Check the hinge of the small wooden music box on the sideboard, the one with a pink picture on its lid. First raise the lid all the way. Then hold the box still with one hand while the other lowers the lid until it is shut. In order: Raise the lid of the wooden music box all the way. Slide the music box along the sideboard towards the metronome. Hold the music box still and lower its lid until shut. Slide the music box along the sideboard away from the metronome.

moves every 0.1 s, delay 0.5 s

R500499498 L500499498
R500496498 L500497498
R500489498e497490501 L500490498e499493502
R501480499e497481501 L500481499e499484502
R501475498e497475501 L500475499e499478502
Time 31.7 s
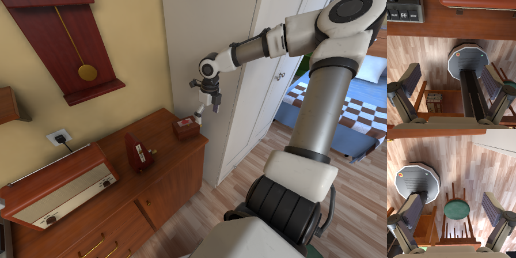C544 R515604375500600500571500570096e577517338 L368604276500600500572500570096e412503230

R501477498e496476502 L501477498e498479503
R500483498e496481502 L500483498e497484503
R500491499
hold
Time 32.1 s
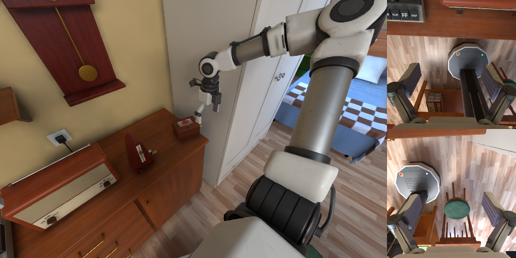C544 R516603375500600500571500570096e577516337 L368604276500600500572500570096e413503229

hold
hold
hold
R499499497
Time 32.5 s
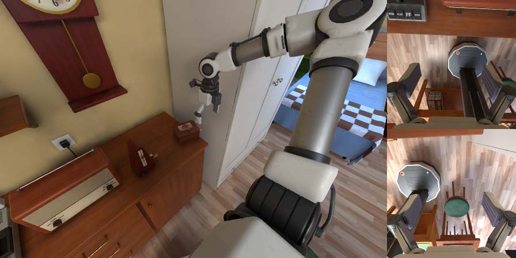C544 R515604375500600500571500570096e577517338 L367604276500600500572500570096e412504230

R488503497502500501500
R475507497503500502500
R460512496503500503500
R449516495503500503500
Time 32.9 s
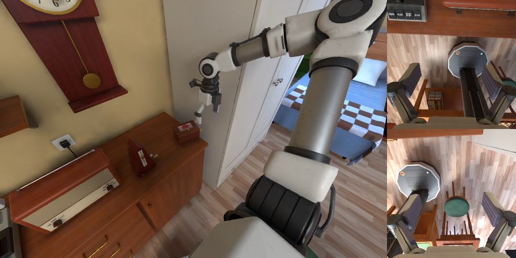C544 R516604375500600500571500570096e577517338 L368604276500600500572500570096e412503230

R442519494503500503500
R441519494503500503500
R443519494502500504500
R443519495502500504500
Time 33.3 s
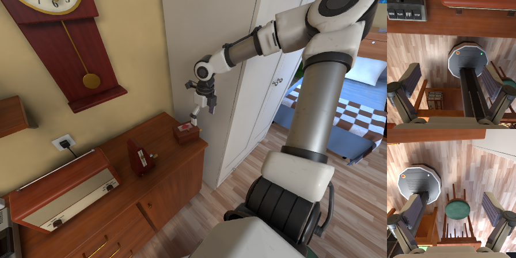C544 R507607374498600502572500570096e565511337 L367604276500600500572500570096e412504230

R443519495502500504500
R442519495502500504500
R442519495502500504500
R442519495502500503500
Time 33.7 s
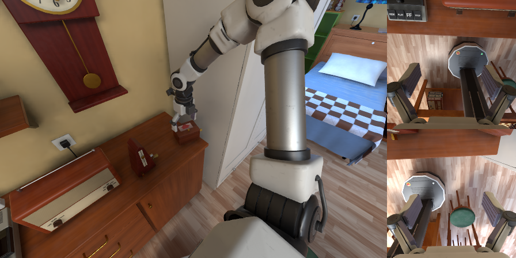C544 R485615373496600506572499570096e532505334 L368604276500600500572500570096e413503230

R442519495502500504500 L501499499
R444519494502499504500
R449517495502499504500
R456514496502500504500
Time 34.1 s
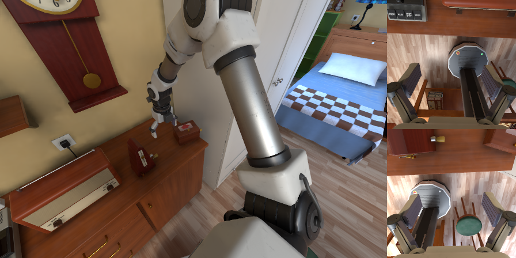C544 R463622371494599508572499570096e505510329 L368604276500600500572500570096e413503230

R467510497502500503500
R477507498
R487504498
R495501499
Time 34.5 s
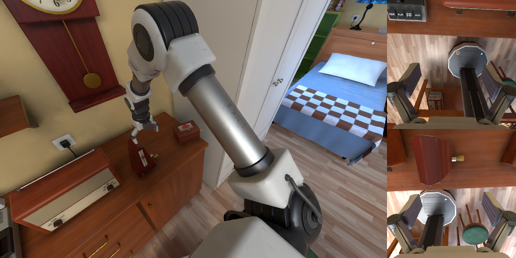C544 R441630369491599511571499570096e486520323 L368604276500600500572500570096e413503230

hold
R502499500500500501500
hold
hold
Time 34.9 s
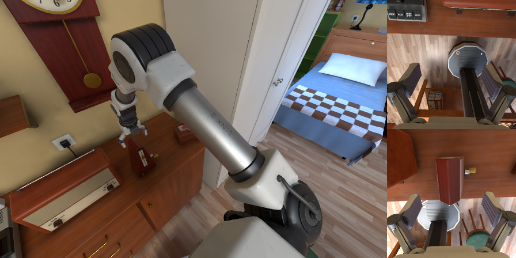C544 R431634369489599513572499570096e479526321 L368604276500600500572500570096e414503230

hold
hold
R502498499
hold
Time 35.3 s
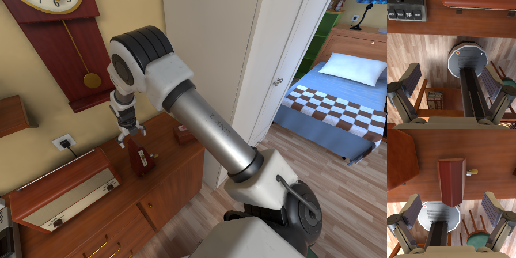C544 R430634369488599513572500570096e479526321 L368604276500600500572500570096e413503230

hold
R501499499
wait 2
R499509501
R498520503
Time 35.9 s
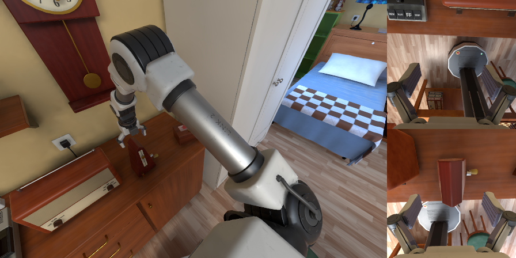C544 R431634369488598513572500570096e479526321 L368604276500600500572500570096e413503230

R497528505500501500500
R496530505
R496530504
R497529503
R498523503
R500517501
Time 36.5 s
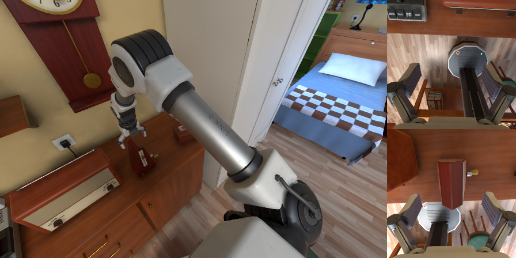C544 R430638370488599512572500570096e477531324 L368604276500600500572500570096e413503230

R500508501
hold
hold
R501498499500500501460
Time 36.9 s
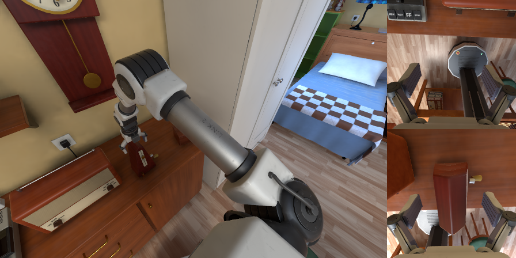C544 R428650371489599512572500569096e475540327 L368604276500600500572500570096e414503230

R501499499500500501460
R501499499500500500460
R501499499500500500460
R501500500500500500490
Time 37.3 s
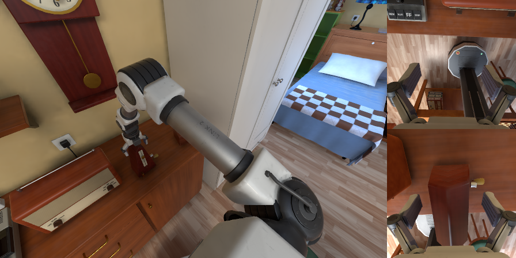C544 R428654372488599513572500569096e474542328 L368604276500600500572500570096e413503230

R502500499500500500490
R502500499500500500490
hold
R501499499
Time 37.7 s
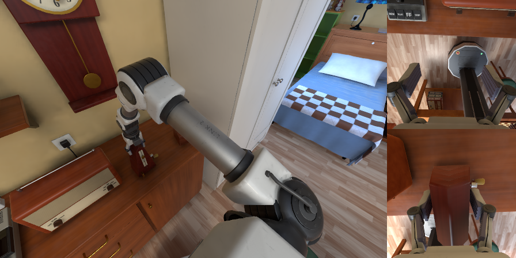C544 R428654372488598513572500569060e474542328 L368604276500600500572500570096e413503230

R501493499
R501486499
R499483500
R497485499
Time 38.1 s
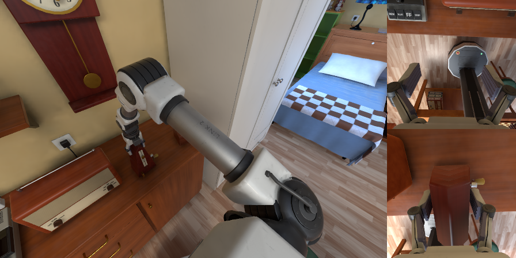C544 R428654372488598513572500569060e474542328 L368604276500600500572500570096e413503230

R494487497
R491491496
R488494497
R486497497
R487496497
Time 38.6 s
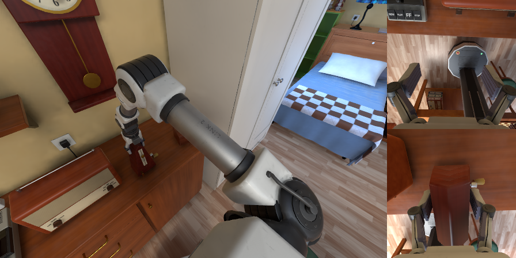C545 R428651371488599512572500569060e475539327 L368604275500600500572500570096e414503229

R490496497
R493496497 L502499498
R496496498
R498502498
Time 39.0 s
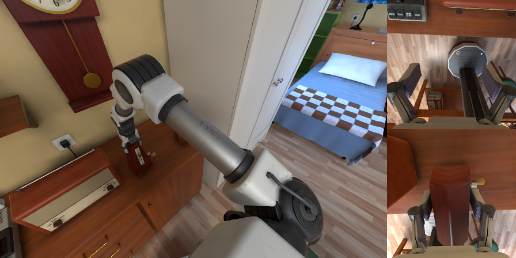C544 R423649371488599512572500569060e473541325 L368604276500600500572500570096e414503229

R500507499
R501510499
R502507499
hold
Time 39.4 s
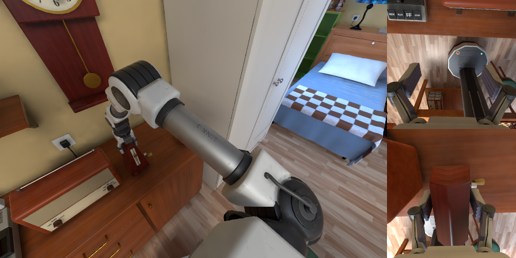C544 R419649370488599512572500569060e471543324 L368604275500600500572500570096e414503229

hold
hold
hold
R501500499500500500536
